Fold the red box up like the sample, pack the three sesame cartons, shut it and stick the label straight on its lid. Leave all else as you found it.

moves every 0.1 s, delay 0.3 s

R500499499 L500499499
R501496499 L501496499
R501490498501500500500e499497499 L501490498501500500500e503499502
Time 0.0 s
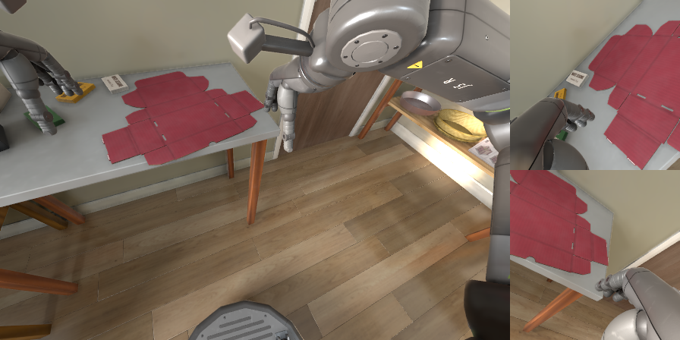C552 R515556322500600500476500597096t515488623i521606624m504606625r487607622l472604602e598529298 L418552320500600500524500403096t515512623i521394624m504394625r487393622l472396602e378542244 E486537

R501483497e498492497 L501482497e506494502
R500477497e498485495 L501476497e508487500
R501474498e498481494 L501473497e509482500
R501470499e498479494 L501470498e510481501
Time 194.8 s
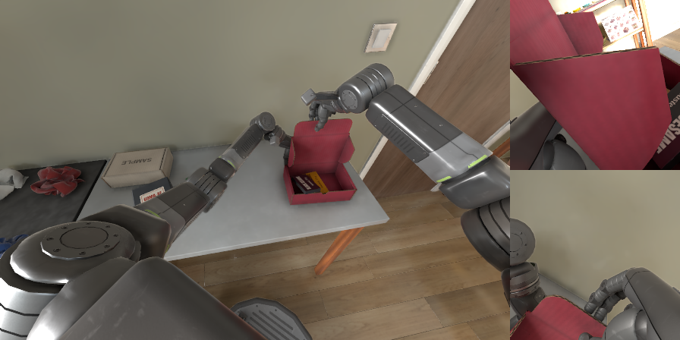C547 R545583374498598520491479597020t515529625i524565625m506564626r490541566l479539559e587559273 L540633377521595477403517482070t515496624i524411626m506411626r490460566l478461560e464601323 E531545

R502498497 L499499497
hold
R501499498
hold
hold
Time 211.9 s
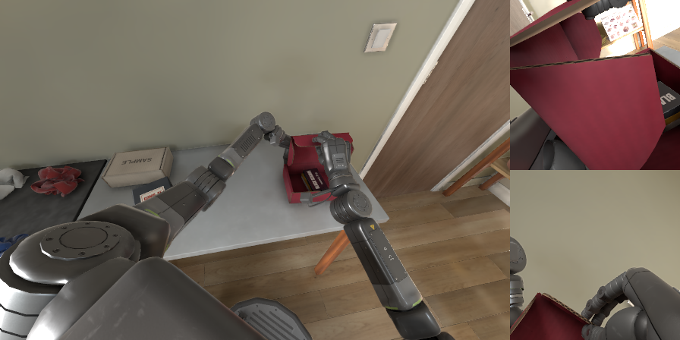C547 R547595363492539592497408539002t515540624i524556626m507556626r490543556l478542551e579619239 L540633377521595477403517482070t514496624i523411626m507411625r490460566l478461560e463600324 E531545

Rt500489500i499511499m499511499r500498504l500499504 Lt501500501
Rt500484500i499515498m499516498r500496505l500499503 Lt502500501
Rt499482500i499518498m498520498r500498506l501499505
Rt499485500i498519497m498520498r500500504l500500503
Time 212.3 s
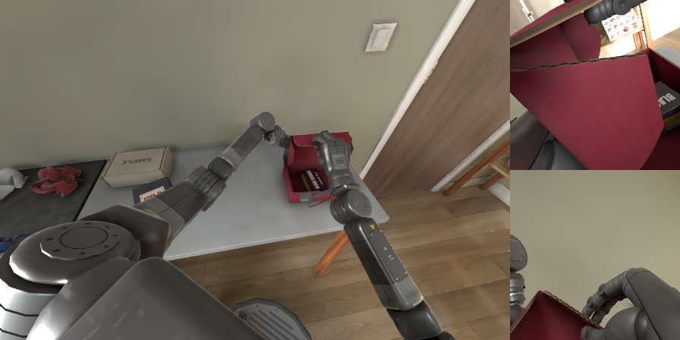C547 R547595363492540591496408540009t516536624i525560626m508560626r490543556l478541551e579619239 L539633377521595477403517482071t515497624i523411626m507411625r490460566l478461560e463600324 E531545

Ri497515498m497515499r500501503l500500503 Lt501500500
Rt500496500m499503501r500500502l500500502
Ri500500501m501494502r500500502
Ri502493502m502492502r500500502 Lt499499500
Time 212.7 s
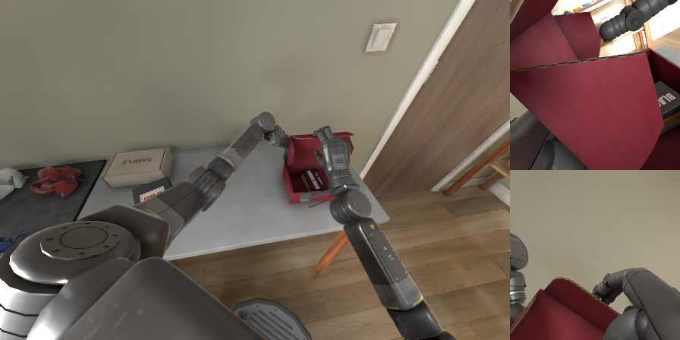C547 R547596363492540591496408540050t515518624i524582624m506582624r490540563l478540556e579619239 L539633377521595477403517482070t515496625i523411626m507411625r490460566l478461560e463600324 E531545

Ri502491502m501492501l500500501
R500497499499500500500m500494500
R499489498494500500500i500496501m500495500
R498483498489500499500m500496500l501499501
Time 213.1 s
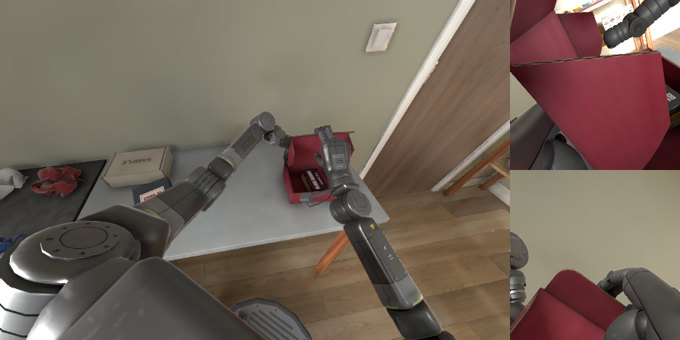C547 R547596363492540591497409540057t515513624i523587624m506584625r490541565l478540558e579619239 L539633377521595477403517482070t516496625i523411626m507411625r490460566l478461560e463600324 E531545

R499482503484501498500m500499500e546449527
R499488508482500499500m500501500e534446530
R499488511481500499500m500502500e524445530
R499491510480500498500m500502500
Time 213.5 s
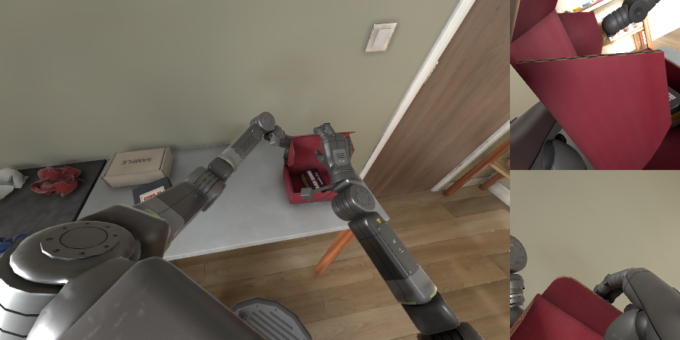C547 R547592363492547588496412547051t515513624i523581625m506578625r490541566l478540559e589611243 L539633377521595477403517482070t515496625i523411626m507411625r490460566l478461560e463600324 E531545

R499498506480500498500
R500506500480500499500
R500509494481500499500
R501507487481500499500
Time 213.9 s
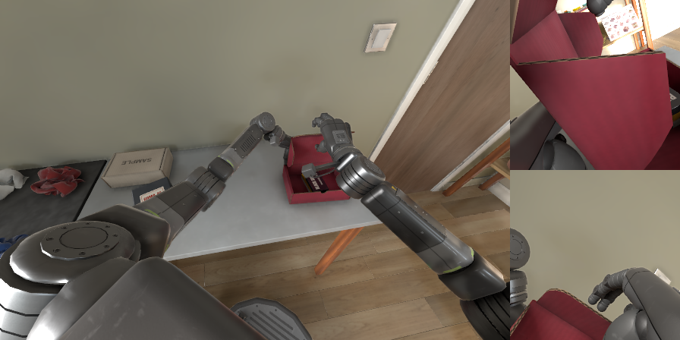C547 R546589367495569573495427568051t515514624i523580625m506580625r490541566l479539560e599590255 L539634377521595477403517482070t515496625i523411626m507411625r490460566l478461560e462600323 E531545

R502506474481500499500
R502506462481500499500r500499500
R503506459481499499500e514482494
R502508463480499499500
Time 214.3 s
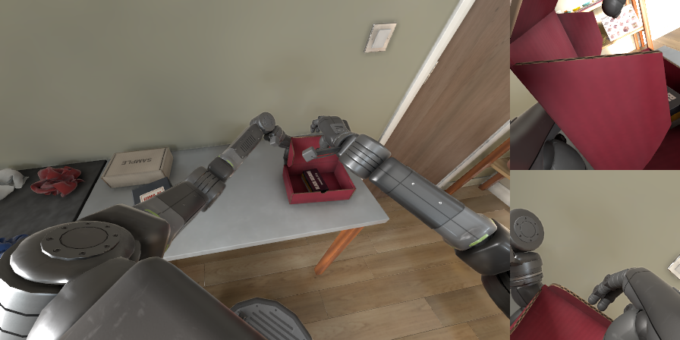C547 R546593365497586551493449586052t515514624i523580625m506580625r490541566l479539560e601577260 L539634377521595477403517482070t515496625i523411626m507411625r490460566l478461560e462600323 E531545

R503511469480500499500m500498500
R502513473480500499500
R501515478480500499500m500498500
R501514481482500499500m500498500
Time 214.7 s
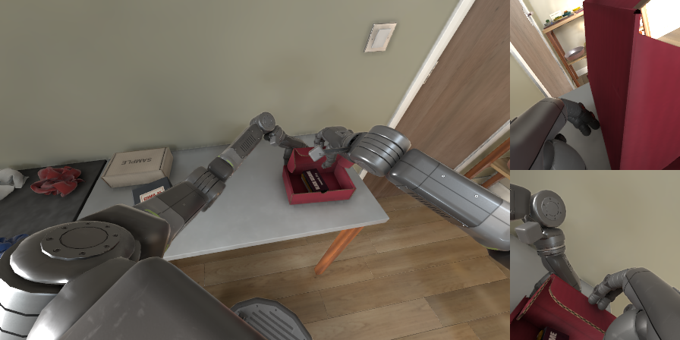C547 R548596349498596527492473596053t515514624i523581625m506582625r490540566l479539560e606570258 L539633377521595477403517482070t515496625i523411626m507411625r490460566l478461560e462600324 E531545

R500508488489500499500
R500502495i501500500
R500499499499500500500m500501500
R500499499
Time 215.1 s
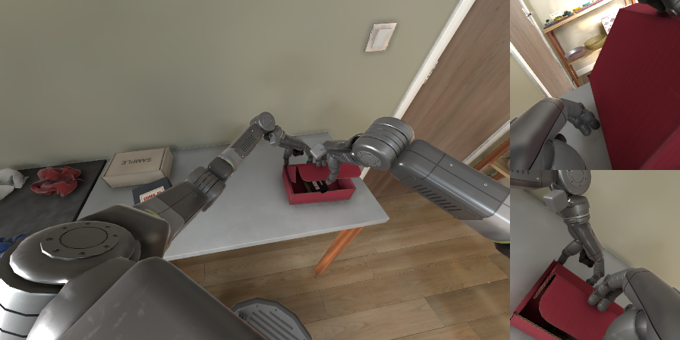C547 R549602339500600500492500600052t515514624i523580625m506580625r490540566l479539560e606567259 L539633377521595477403517482070t515496625i523411626m507411625r490460566l478461560e462600324 E531545

hold
R500501505497499500500
R500503514493498499500
R499506519493499499500
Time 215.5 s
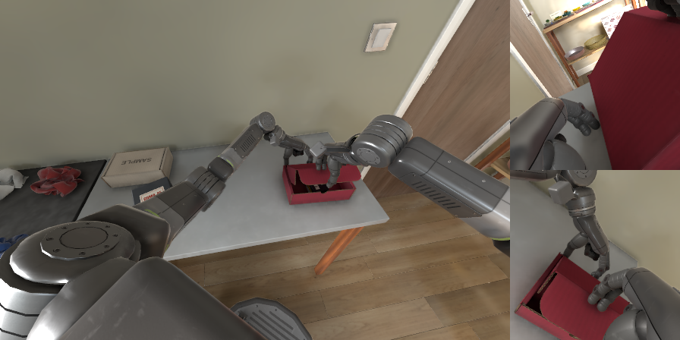C547 R549603338500600496492504600052t515514624i524581625m506580625r490540566l479539560e606567259 L539633377521595477403517482070t515496625i523411626m507411625r490460566l478461560e462600324 E531545

R498510519497499500500
R499513517502500500500 Li501500500
R500515516505500500500i501513502 Lt502500499i502500500
R500516516508500500500i502521503 Lt503501499
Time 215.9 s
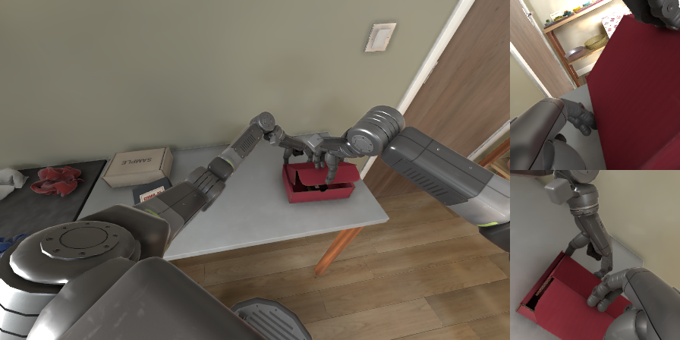C547 R548604342501599490490511599048t515514624i524576625m506578625r490540566l479539560e601565264 L539633378521595477403517481069t514496625i523411625m507411625r490460566l478461560e462600324 E531545

R499515515510500501500i500507500
R499515513512500501500i500499500
R500516510512500501500t500508500m500498500e503514493 Lt500500501i502500500
R501517504510500501500t501512500i499495500m500497500r500501498l500500498
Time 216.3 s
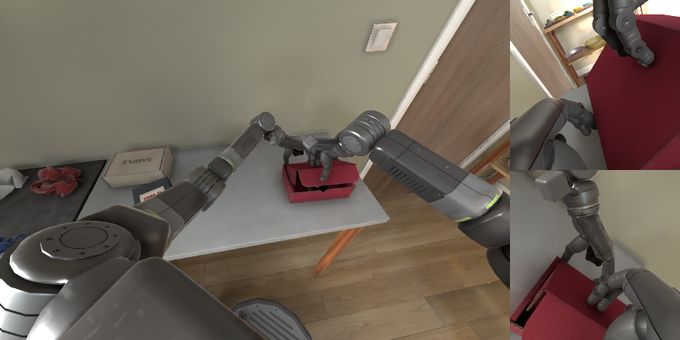C547 R548609349501600494490506599056t515510625i524582626m506580625r490540566l479539560e598569265 L539633377521595477403517481069t515495624i523411625m507411625r490460566l478461560e463600323 E531545

R501518496
R501514493t500512499m500498499r500500497l500500498
R501509495m500498500r500500498l500501498
Rt500510499
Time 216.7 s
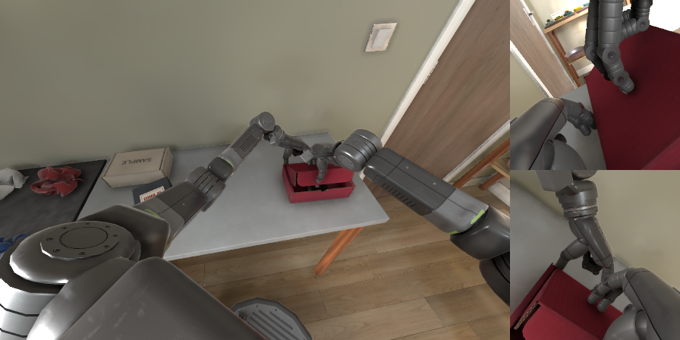C547 R547616354499600509490491599056t515508624i524580626m506579625r490540566l479539559e599574263 L539633378521595477403517481070t515495624i523410625m507411625r490460566l478461560e462600324 E531545

Rr500501499
Li502501500
Rr500501499l500500499
R501508496 Lt501501499
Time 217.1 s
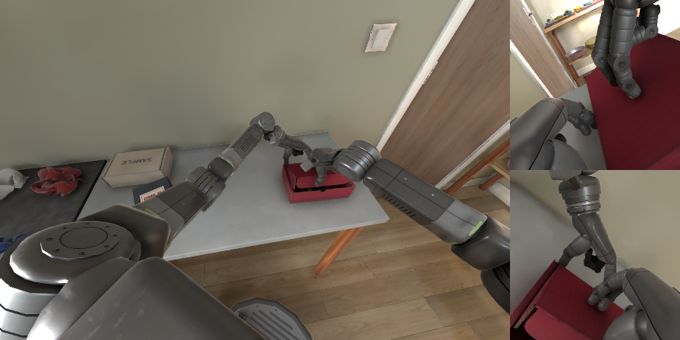C547 R547618353499599512490488599055t515510625i523579625m506580624r490540563l479540557e600577261 L539633378521595477403517481069t515495625i523410625m507411625r490460566l478461560e462600324 E531545

R502510494496500500500r499500499
R503511490491500499500 Li502501500
R504510488486500499500r500500499l500500499 Lt500501500
R503511490485500499500t500512499m500495500r500500498
R502512494487500499500t500513499i500494499m500492500 L500498499t500500501
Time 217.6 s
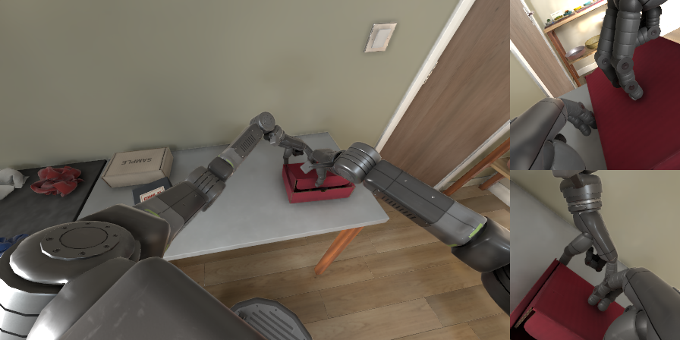C547 R547619352499599512489488599055t515510625i523580625m506580624r490541561l478540556e601577261 L539633378521595477403517481070t515496624i524410625m507411625r490460566l478461560e463600324 E531545

R501512496491500499500t501515499i500493500 L500497502
R501508497 L500496504
R501503497t500493501i500502501m500504501r500499506l501499505 L500495505i499500500
L500495504i498500500
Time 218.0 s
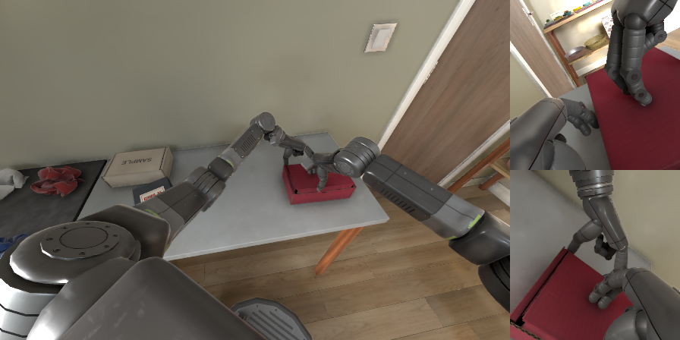C547 R548622349500600497489503599052t515514624i523582625m507580624r490541560l478540555e599576263 L539633377521595477403517482070t515497624i525411625m507411625r490460566l478461560e463600324 E531545

Ri501503500
Ri501503500r500500502
Ri501503500
R500499499500500500500
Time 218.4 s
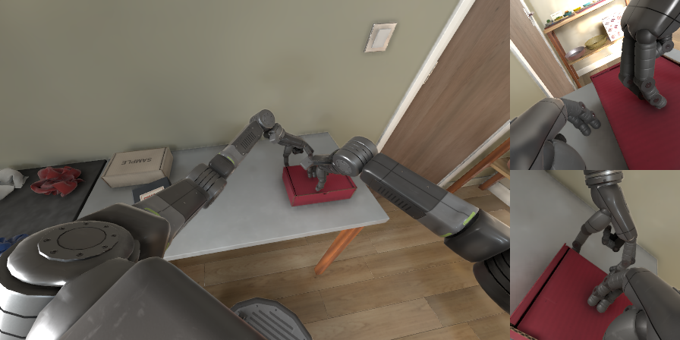C547 R548624349500600494489506599047t515517625i523579625m507579625r490540564l479539558e598576263 L539632379521595477403517482070t515496625i525411625m507411625r490460566l478461560e464598325 E531545

Ri501504500
hold
hold
hold
R500501499499500500500 L500498499
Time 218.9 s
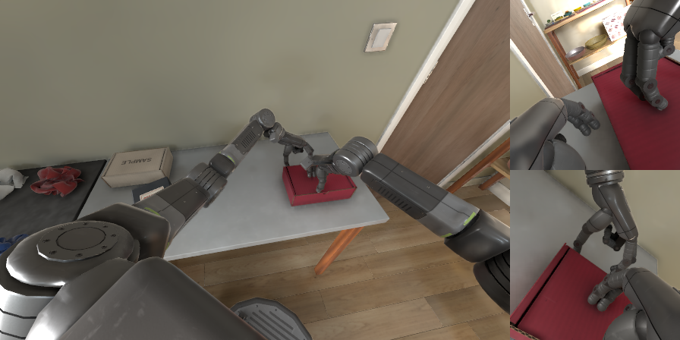C547 R548624349500600495489505599052t515513625i524581625m507580625r490540566l479539559e598576263 L539632380521595477403517482070t515496625i524411625m507411625r490460566l478461560e464598325 E531545

R500503499499500499500i500501501
hold
Rm500502501 L499499499
R501504498i500501500m500501500 L500499499
R501504498498500500500
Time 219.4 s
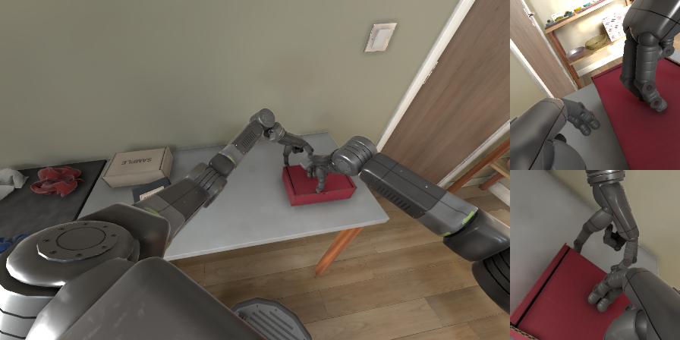C547 R548624349501600494489506599052t515513625i524581625m506580625r490540566l479539559e598576264 L539632380521595477403517482070t515496625i524411625m507411625r490460566l478461560e464598325 E531545

hold
hold
Rm500500501
R502496497500500500500t500506499i500495500m500495500 L500489501t500496499i500506500m500506500
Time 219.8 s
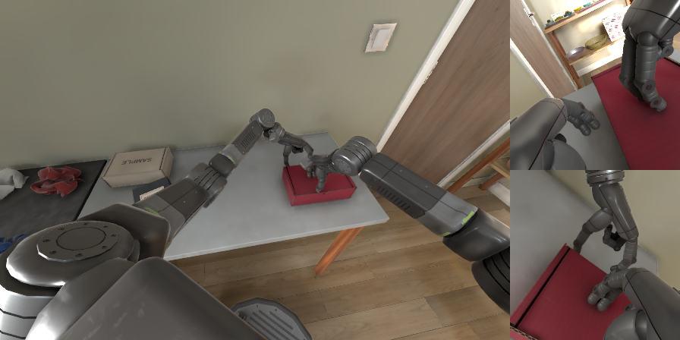C547 R548624349500600494489506599052t515513625i524581625m506581625r490540566l479539559e598576264 L539632380521595477403517482070t515496625i524411625m507411625r490460566l478461560e464598325 E531545

R504482496501498500500t500511499i500489500m500489500 L500471503t500491499i500512500m500511500
R516475495503496501500t500512500i500488500m500488500 L498460505502498500500t500490500i500512500m500512500
R534480492505493502500t500510500i500488500m500488500 L496462505503495499500t499488500i500512500m500512500
R548493489506492502500t500501500i500499500m500499500 L489474504504490499500t499489500i500511500m500511500
R553497488507492502500t501512497i499493499m500494498r500500498l500500498e531501466 L481483502506486499500t500490500i500505500m500505500
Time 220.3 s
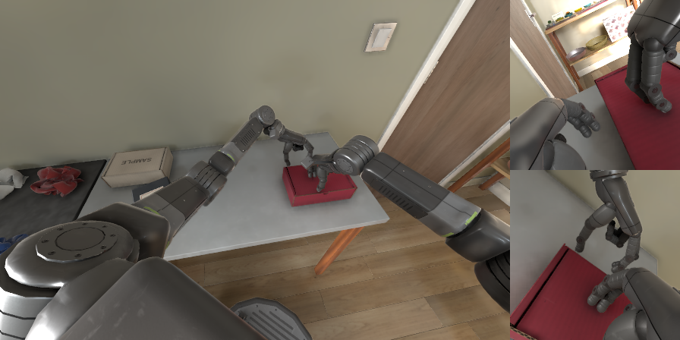C548 R549622348500600494488506599043t515518624i524576625m506576625r490540566l479539559e599575263 L539627380521595477403517482061t516492624i524417625m507416625r490460566l478461560e464596326 E531545

R553497488507492503500t500502500i500498500m500498500r500500501l500500501 L471491500507483498500t500496500
R553496489507492503500i500497500r500500501l500500501 L464493498507482498500t501494499i500504499m500504499r500500499l500500499
R553496489507492503500t500502500i500498500m500498500r500500501l500500501 L461494497507482498500t500499500i500502500m500502500r499500500l501500500
R553497489508491503500t501516495i499491497m499492497r500500497l501500498 L462494497507482498500t500497500r500500499
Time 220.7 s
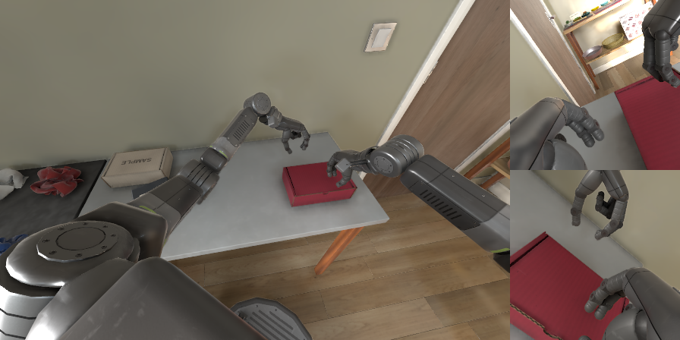C547 R565617346498600502478497597026t516527624i524567625m506567625r490540566l479539559e610574252 L535616383524596486406519471034t515479624i524430625m507430625r490460566l478461560e456597326 E531545

R553496489508491503500t500502500i500499500m500499500r500500499l500500499 L465494497507483498500t501486497i499506499m499506498r500500498l500500498
R553497489508491502500t499495502i500503501m500502501r500500501 L468493498507483498500t500498500i500501500m500501500r501500500l500499500
R553496490508491502500t499490503r500500502l500500501 L469492499507483498500t500502500i500499500m500499500r500500501l500500501
R553497489508490503500 L469493499507482498500t499507502l500500501
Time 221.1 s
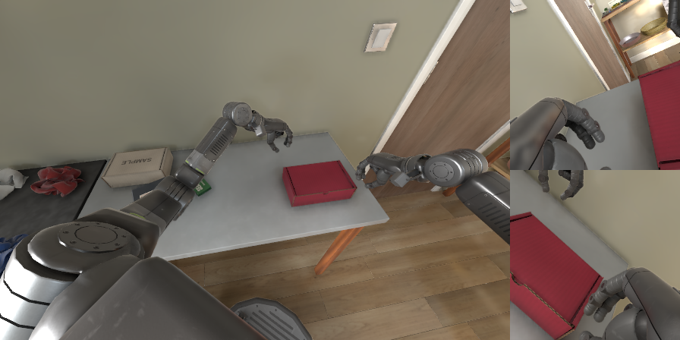C547 R587615342493599512467486593013t516534623i523562625m506562624r490540566l479539559e619575239 L520613383529596502417526450029t515476624i524432625m507432625r490460566l479461560e439605318 E531545

R553497489508490503500 L470493499507482498500m500498501
R552497489508490502500 L470493499507483498500
R541497492507492501500 L470492499507483498500
R520498496 L470493499507482498500
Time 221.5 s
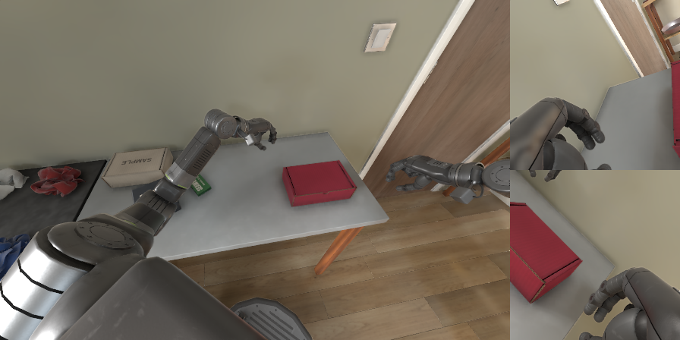C547 R609614339486597522456474586019t515530624i523564626m506564625r490540566l479539559e621578232 L507611383529594519433534434026t515473624i523432625m506432625r490460566l479461560e428610310 E531545

L470493499507482498500
R499499499 L470493500507483499500
L471493500507483499500
L471494500507482499500
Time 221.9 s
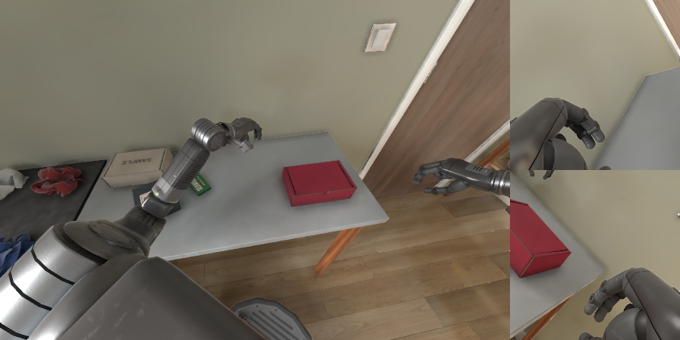C547 R625614336481594529448465578020t515529624i523565626m506564625r490540566l479539559e620579234 L494608384525590536452543424028t515475625i523432625m506432626r490460566l478461560e422614301 E531545

L471494499507482498500
L471493499507482498500
L477494499506486499500
L488497499
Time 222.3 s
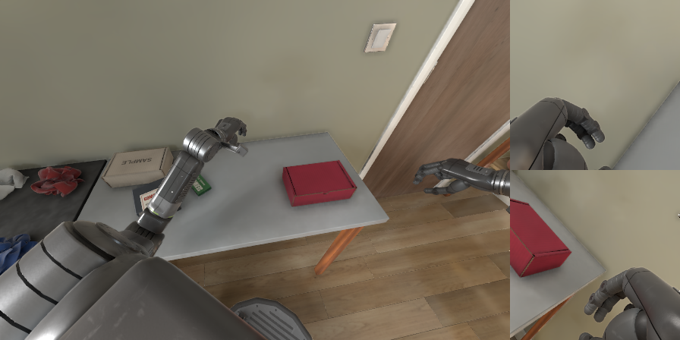C547 R625614336482594529448466578020t515529624i523565626m506564625r490540566l479539559e620579234 L482605385516585550473552419028t515475625i523432625m506432626r490460566l478461560e423620292 E531545

L496498500501498500500
hold
hold
hold
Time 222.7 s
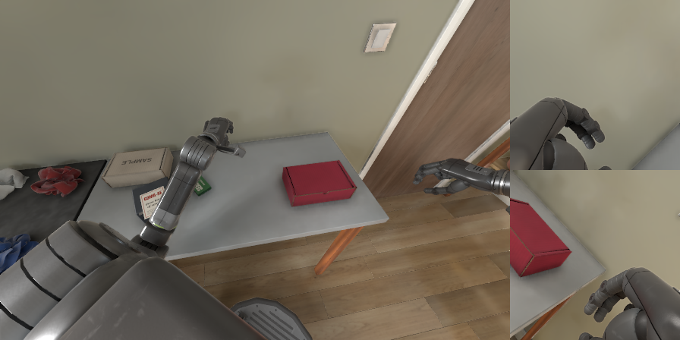C547 R625614336482594529448466578020t515529624i523565626m506564625r490540566l479539559e620579234 L472603385508581558490559420028t515475625i523432625m506432626r490460566l478461560e426624286 E531545

hold
R499498499
L500499499
hold
R499499499
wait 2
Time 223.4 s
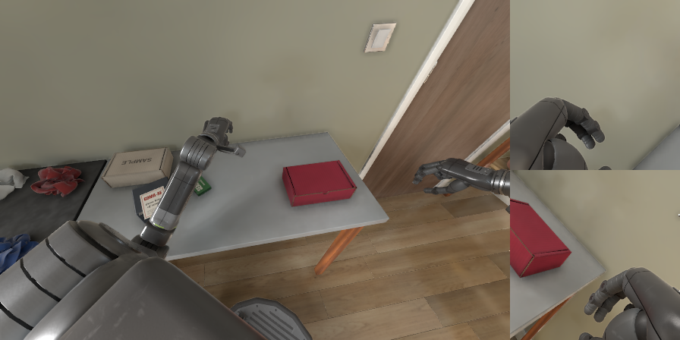C547 R624613336482594529448466578020t515529624i523565626m506564625r490540566l479539559e620579234 L472603385507581558490559420028t515475625i523432625m506432626r490460566l478461560e426624286 E531545

hold
B499496506
B498490517
B497482531
B496475543
B496468554
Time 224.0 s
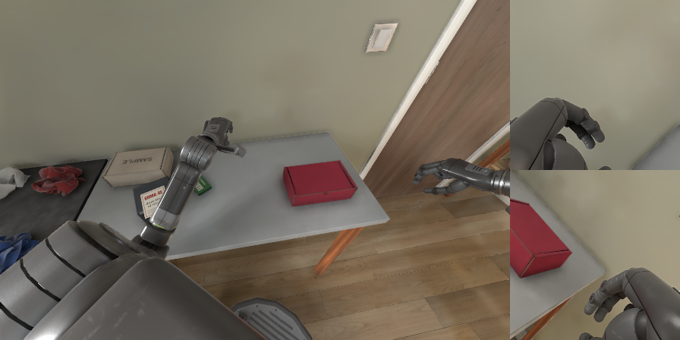C548 R625613336482594528448466579020t515529624i523565626m506564625r490540566l479539559e620579233 L472603385508581558490559420028t515475625i523432625m506432626r490460566l478461560e427624287 E531545

B495463563
B495459570
B495456575
B495454578
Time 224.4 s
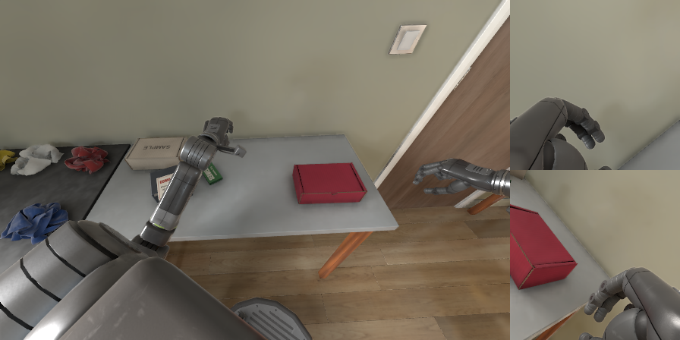C547 R625613336482594529448466578020t515529624i523565626m506564625r490540566l479539559e620579232 L473603385508581558490559420028t515475625i523432625m506432626r490460566l478461560e427624289 E531545

B494453580
B494454578
B495456575
B495459570
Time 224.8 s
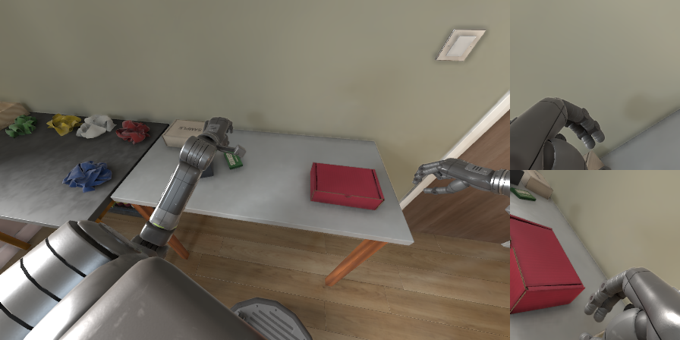C547 R624613336482594528448466578020t515529624i523565626m506564625r490540566l479539559e619579232 L472603385508581558490559420028t515475625i523432625m506432626r490460566l478461560e427624290 E531545

B496464562
B496469553
B496475543
B497482531
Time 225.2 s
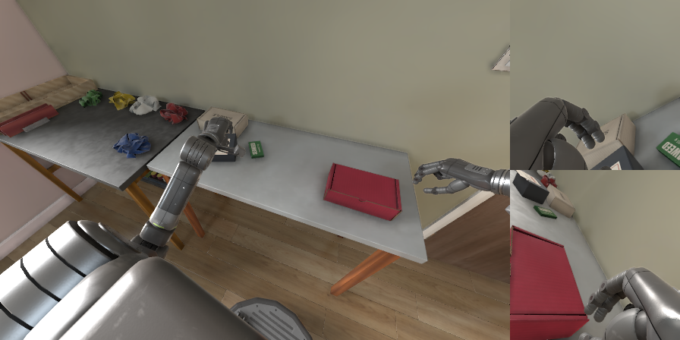C547 R624613337482594529448466578020t515529624i523565626m506564625r490540566l479539559e619579233 L472603385507581558490559420028t515475625i523432625m506432626r490460566l478461560e426624290 E531545

B498490518
hold
hold
hold
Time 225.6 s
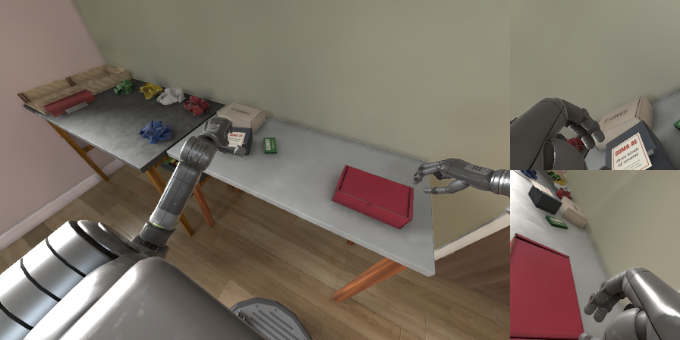C547 R624613337481594529448466578020t515529624i523565626m506564625r490540566l479539559e619579234 L472603385507581559490559420028t515475625i523432625m506432626r490460566l478461560e426624288 E531545

hold
hold
R486499507500499500500 L504498497
R474499514 L506498497
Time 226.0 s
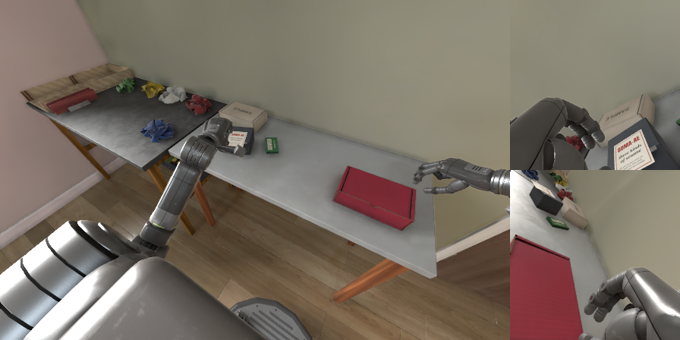C547 R624613336482594528448466578020t515529624i523565626m506564625r490540566l479539559e621579234 L472603385508581558490559420028t515475625i523432625m506432626r490460566l478461560e427624286 E531545

R476499513500499500500 L504499498
hold
hold
hold
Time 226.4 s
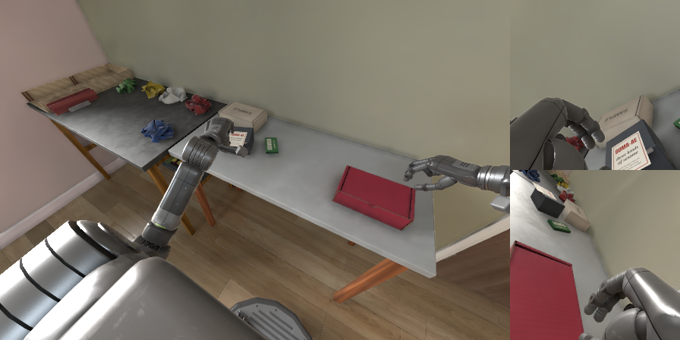C547 R618614340481594528447466578020t515529624i523565626m506564625r490540566l479539559e619580236 L474603385508581558490559420028t515475625i523432625m506432626r490460566l478461560e427624287 E531545

hold
hold
hold
L499498500
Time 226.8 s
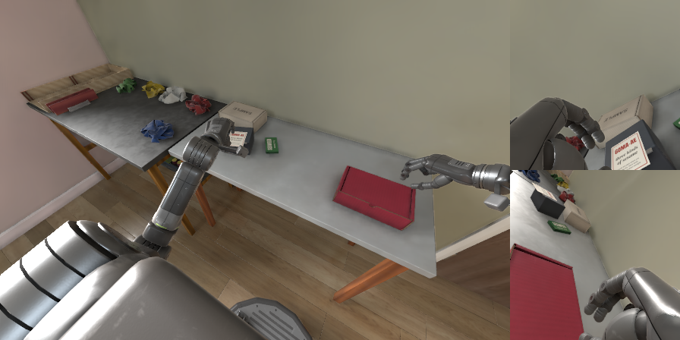C547 R617614341481594528447466578020t515529624i523565626m506564625r490540566l479539559e619580237 L474603384508581558490559420028t515475625i523432625m506432626r490460566l478461560e428624287 E531545

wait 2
L499499499
hold
L499501499501500500500t500497500i500502501m500503500
L499512499508500499500t500495499i500501500m500502499
L499523500514501497500t501489497i500504499m500505498r500500498l501500498
L498530501518502497500t500499500i500502500m500501500r500500499l501500500
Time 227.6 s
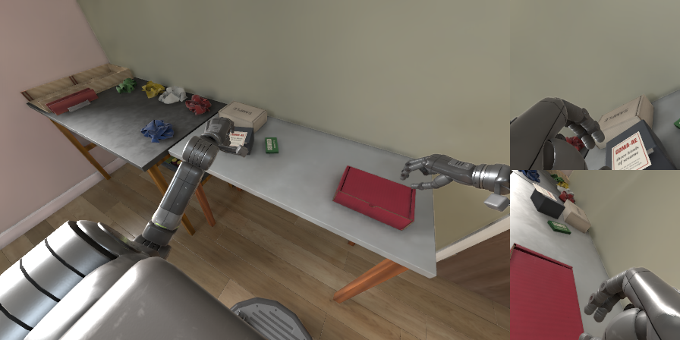C547 R617614341481594528447466578020t515529624i523565626m506564625r490540566l479539559e619580237 L474603385507581558490559420028t515475625i523432625m506432626r490460566l478461560e428624287 E531545

L498529503519502497500r500500501
L498529506519501497500r500500501l500500501
L499527509518501497500
L502524515512502498500t500501500
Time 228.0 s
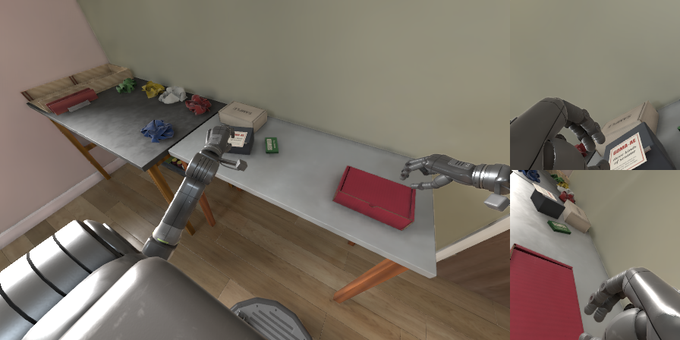C547 R617613341481594528447466578020t515529624i523565626m506564625r490540566l479539559e619580237 L473610386510570571491571431017t516467623i523435625m506436624r490460565l479461559e429628274 E531545

L504518521506501499500
L504509524503500500500
L503503522
L502499514
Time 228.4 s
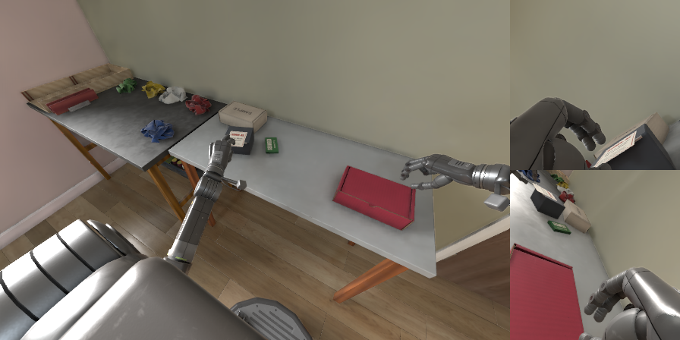C547 R617614341481594528447466578020t515529624i523565626m506564625r490540566l479539559e618580237 L473621391514552584492585449022t515471625i523435626m506434625r490460566l479461560e442633265 E531545

hold
hold
hold
hold
